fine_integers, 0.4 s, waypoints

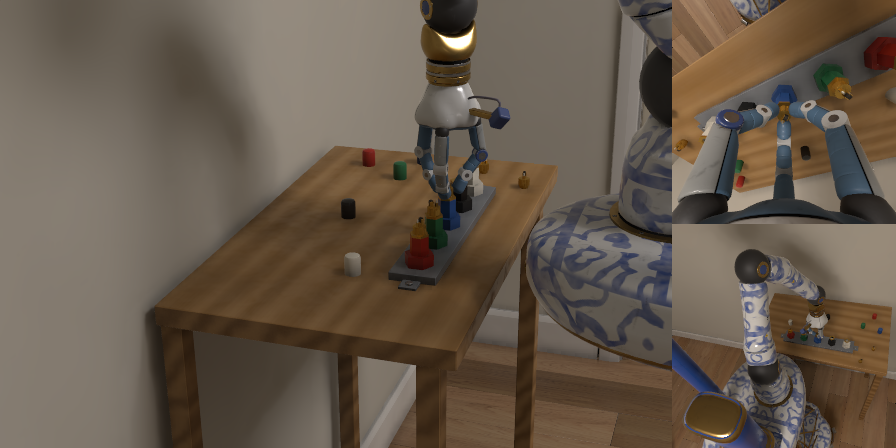R 376 -108 74, 0 0 -100, 83 56 0, 14, tips 0 -15 147, 13 8 147, -13 8 147. Base. Camera -12 1306 625, 34 -86 -38, -93 -35 -3
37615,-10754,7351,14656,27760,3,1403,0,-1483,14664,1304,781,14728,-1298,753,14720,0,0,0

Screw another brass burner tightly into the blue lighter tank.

37607,-10695,7401,18007,25706,-6,0,0,260,13585,-1081,-613,13028,1013,-625,13005,4,12,3
